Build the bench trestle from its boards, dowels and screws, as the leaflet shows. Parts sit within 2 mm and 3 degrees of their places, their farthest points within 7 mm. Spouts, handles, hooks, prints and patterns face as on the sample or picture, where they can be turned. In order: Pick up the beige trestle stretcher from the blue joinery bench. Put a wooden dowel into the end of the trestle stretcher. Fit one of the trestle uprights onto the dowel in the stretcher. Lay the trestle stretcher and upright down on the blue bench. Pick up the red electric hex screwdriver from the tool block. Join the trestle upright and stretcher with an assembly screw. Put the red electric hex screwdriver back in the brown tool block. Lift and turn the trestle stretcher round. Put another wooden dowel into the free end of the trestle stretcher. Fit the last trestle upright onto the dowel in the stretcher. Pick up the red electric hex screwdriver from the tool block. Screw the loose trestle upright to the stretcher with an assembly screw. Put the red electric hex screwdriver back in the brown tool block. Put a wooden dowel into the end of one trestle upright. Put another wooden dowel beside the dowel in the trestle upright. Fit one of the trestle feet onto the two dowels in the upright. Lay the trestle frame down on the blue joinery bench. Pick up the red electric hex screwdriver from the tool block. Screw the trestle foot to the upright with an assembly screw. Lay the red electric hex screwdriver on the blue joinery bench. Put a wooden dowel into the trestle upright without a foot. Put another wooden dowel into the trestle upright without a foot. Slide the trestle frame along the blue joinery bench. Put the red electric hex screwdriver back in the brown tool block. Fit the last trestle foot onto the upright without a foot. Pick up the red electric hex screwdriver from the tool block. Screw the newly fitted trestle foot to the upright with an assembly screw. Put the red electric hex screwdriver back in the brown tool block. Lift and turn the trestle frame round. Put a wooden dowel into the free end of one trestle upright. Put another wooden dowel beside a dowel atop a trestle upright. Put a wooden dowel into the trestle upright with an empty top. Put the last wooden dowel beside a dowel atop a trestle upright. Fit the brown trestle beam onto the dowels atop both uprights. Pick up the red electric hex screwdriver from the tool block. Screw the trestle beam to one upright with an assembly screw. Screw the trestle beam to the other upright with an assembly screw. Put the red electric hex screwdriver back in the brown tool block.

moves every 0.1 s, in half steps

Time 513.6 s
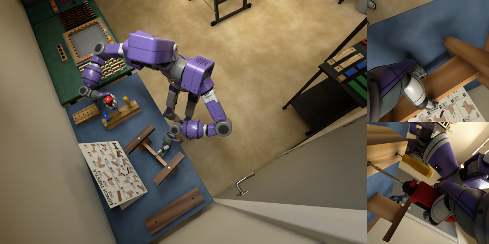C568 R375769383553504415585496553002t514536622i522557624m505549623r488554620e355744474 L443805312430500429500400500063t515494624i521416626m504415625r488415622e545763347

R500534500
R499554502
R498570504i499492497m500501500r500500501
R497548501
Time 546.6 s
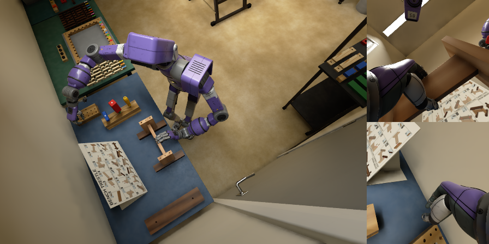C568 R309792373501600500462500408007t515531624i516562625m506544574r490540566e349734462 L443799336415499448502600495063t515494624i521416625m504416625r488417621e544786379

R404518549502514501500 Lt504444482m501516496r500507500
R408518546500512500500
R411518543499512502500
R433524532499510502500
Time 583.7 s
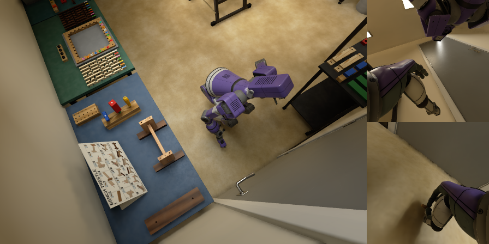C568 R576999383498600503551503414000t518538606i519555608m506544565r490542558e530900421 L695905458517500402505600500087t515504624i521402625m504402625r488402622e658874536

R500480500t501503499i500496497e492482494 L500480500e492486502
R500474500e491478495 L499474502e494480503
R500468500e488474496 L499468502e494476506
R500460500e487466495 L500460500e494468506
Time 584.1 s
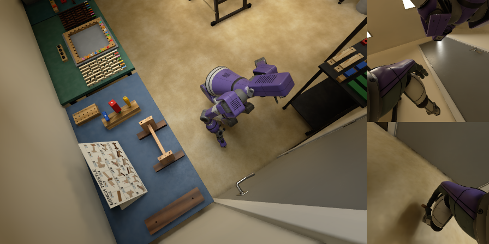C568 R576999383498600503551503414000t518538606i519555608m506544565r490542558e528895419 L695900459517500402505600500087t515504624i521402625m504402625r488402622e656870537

R501454498498500499500e488460493 L500454500e494464508
R501450498e486456492 L500448500e495460509
R501446498e484454492 L500446500e495458509
R500450500e489456494 L500450500e494460506
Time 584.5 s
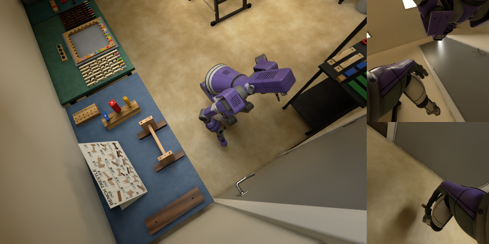C568 R577996382499600502551502414000t518538606i519555608m506544565r490542558e525886418 L695889459517499402505600500087t515504624i521402625m504402625r488402622e655861539

R501452498e493456496 L500452500498500499500e495462504
R501456498e496458498 L500456500e496464503
R501458498e498458499 L500458500e496464503
R500458500e498458499 L500458500e494462503
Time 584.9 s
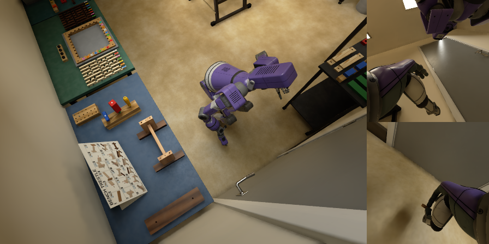C568 R577987382499600502551502414000t518538606i519555608m506544565r490542558e524877417 L695879459517499402506600500087t515504624i521402625m504402625r488402622e654853540

R501458498e501458498 L500458500e495464502
R501458498e501458498 L500458500e495462502
R502456501e498456499 L500456500e495460504
R500458500e500458500 L500458500e496462503
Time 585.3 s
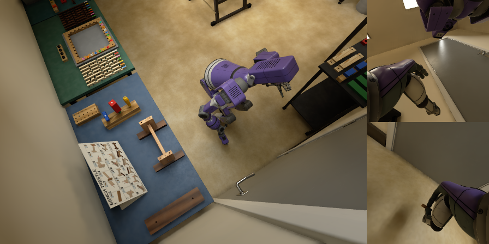C568 R577977382499600502551502414000t518538606i519555608m506544565r490542558e524868417 L695870459517499402506600500087t515504624i521402625m504402625r488402622e653845540

R501460498e502458501 L500458500e496464500
R501460498e504458500 L500460500e496464500
R500458500e500458500 L500460500e497464501
R500458500e500458500 L500458500e496462503
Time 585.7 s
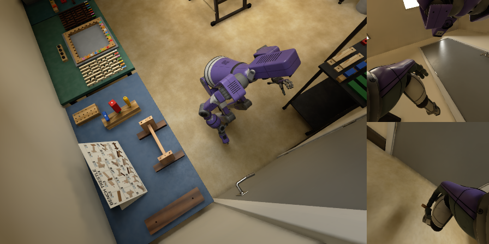C568 R577968382499600502551502414000t518538606i519555608m506544565r490542558e524859417 L695860459517499402506600499087t515504624i521402625m504402625r488402622e652837541

R499462502e500460500 L500460500e497464501
R502460501e500460500 L501460498e497464501
R500460500e500460500 L500462500e497464501
R500460500e500460500 L500462500e497464501
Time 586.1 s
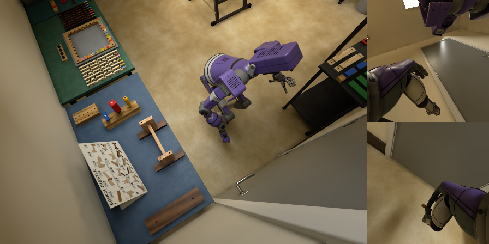C568 R577959382499600502551502414000t518538606i519555608m506544565r490542558e524850417 L695852458517499402506600499087t515504624i521402625m504402625r488402622e652829541

R500458500e496460498 L500458500e496464503
R500458500e496460498 L500458500e496464503
R498460499e499460497 L500460500e496464503
R500464500e503462499 L500464500e497466501
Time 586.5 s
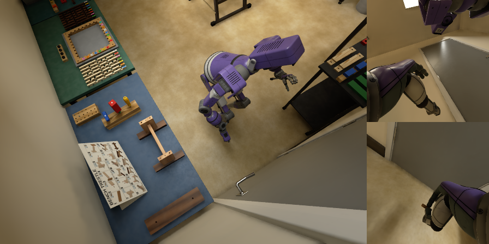C568 R577951382499600502551502414000t518538606i519555608m506544565r490542558e524842417 L695843458517499402506600500087t515504624i521402625m504402625r488402622e651822542

R500460500e499460497 L501458498e497462501
R500458500e496460498 L500458500e498462504
R498460499e496460498 L500460500e498462504
R500462500e499462497 L500462500e496464503
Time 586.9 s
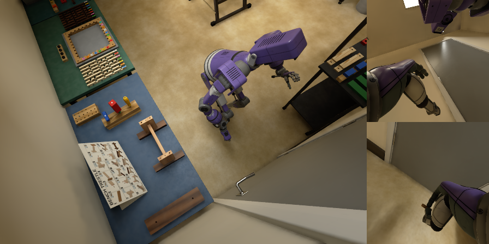C568 R577942382499600502551502414000t518538606i519555608m506544565r490542558e523833417 L695835458517499402505600500087t515504624i521402625m504402625r488402622e650814542

R500460500e497460496 L500458500e496464503
R500460500e496460498 L500458500e496464503
R500458500e495460497 L500458500e498464504
R500460500e497460496 L500460500e499464502
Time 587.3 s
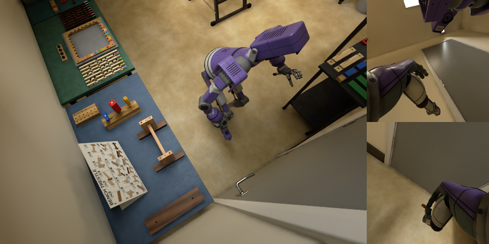C568 R577935382499600502551502414000t518538606i519555608m506544565r490542558e523824416 L696827458517499402505600500087t515504624i521402625m504402625r488402622e650806543

R499460502e497460496 L500460500e498464504
R499458502e495460497 L500458500e496462503
R500460500e497460496 L500460500e496464503
R500460500e499460497 L500460500e497464501
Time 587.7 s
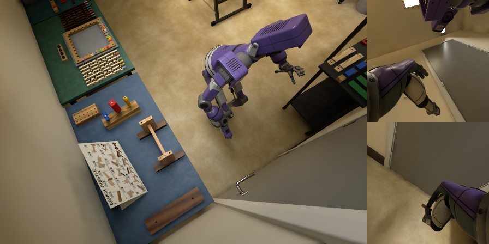C568 R577924382499600502551502414000t518538606i519555608m506544565r490542558e522816415 L696817458517499402506600500087t515504624i521402625m504402625r488402622e649798543

R500462500e501460498 L500462500e497464501
R499466502e503462499 L500466500e498466499
R499472502e509466500 L500472500502500501500e497468496
R499478502e506472501 L500478500e496476498
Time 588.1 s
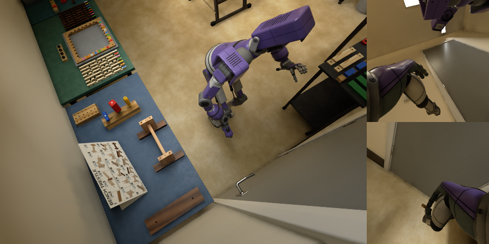C568 R577917382499600502551502414000t518538606i519555608m506544565r490542558e523808415 L696809458517499402505600500087t515504624i521402625m504402625r488402622e649790543

R501484503e503482499 L500486500e498484499
R498492504e497490496 L500492500e498492499
Re497496496
R501498498502500501500
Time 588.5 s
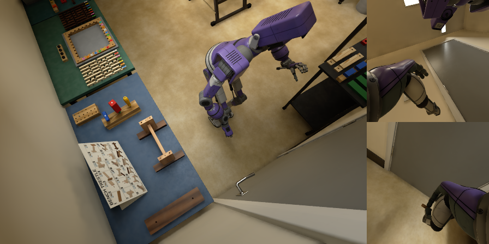C568 R576915383499600502551502414000t518538606i519555608m506544565r490542558e523805415 L695808458517500402505600500087t515504624i521402625m504402625r488402622e648788543

R501498498
hold
hold
R501494498498500499500 L500494500
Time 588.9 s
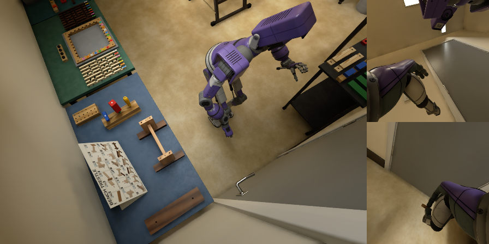C568 R576915383498600503551503414000t518538606i519555608m506544565r490542558e523805414 L696808458517499402505600500087t515504624i521402625m504402625r488402622e648789543

R505480496e502482496 L500480500e496486500
R506464494498500499500e504464493 L501462498498500499500e495472497
R506450492e500452491 L501450498e494462499
R502448496e495450493 L501448498e495460502
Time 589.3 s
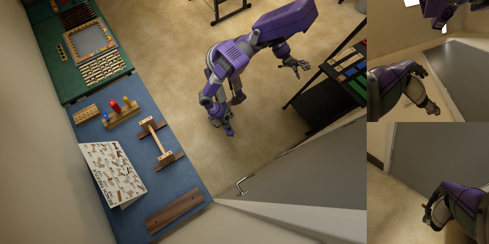C568 R578906381499600501551502414000t518538606i519555608m506544565r490542558e523799413 L696799458517499402506600500087t515504624i521402625m504402625r488402622e647783543

R499454502e497454496 L500454500e495460502
R494468506e507460504 L499468502e495466497
R493488510502500501500e512474507 L498488504502500501500e496480495
L499500502
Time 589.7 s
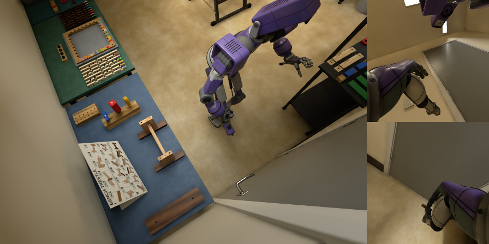C568 R576901383499600502551503414000t518538606i519555607m506544565r490542558e524791413 L696794458517499402505600500087t515504624i521402625m504402625r488402622e646776542

R497504505
hold
hold
R510478503494492494500
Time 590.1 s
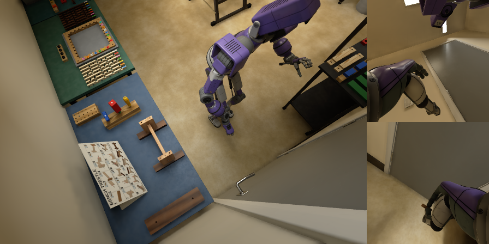C568 R577901383499600502552502414000t518538606i519555607m506544565r490542558e524791414 L696794458517499402505600500087t515504624i521402625m504402625r488402622e646777542

R519458508489484487500
R523446512484478483500
R526442516483474480500
R526440514482474479500
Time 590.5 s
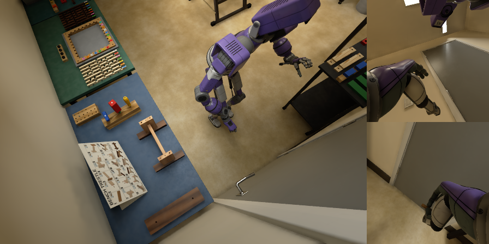C568 R582889386512599491565485425000t518538606i519555607m506544565r490542558e516787415 L696794458517499402505600500087t515504624i521402625m504402625r488402622e646776542

R528438515482474479500
R526440514482474479500
R526438514482474479500
R528438515482474479500
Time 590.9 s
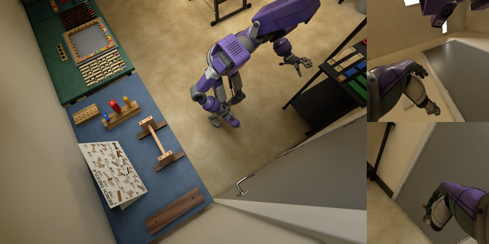C568 R588876388529594482574466441000t518538606i519555607m506544565r490542558e509783414 L696794458517499402505600500087t515504624i521402625m504402625r488402622e646776542

R528438515482474479500
R526440514480472478500
R527440512482472479500
R527442512482474479500
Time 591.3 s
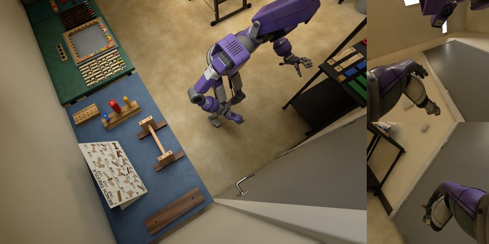C568 R595863391546586477577448463000t518538606i519555607m506544565r490542558e506779409 L696794458517499402505600500087t515504624i521402625m504402625r488402622e646776542

R527440512483474477500
R526442514482474479500
R526442511482474479500
R527442512483474480500e506484463
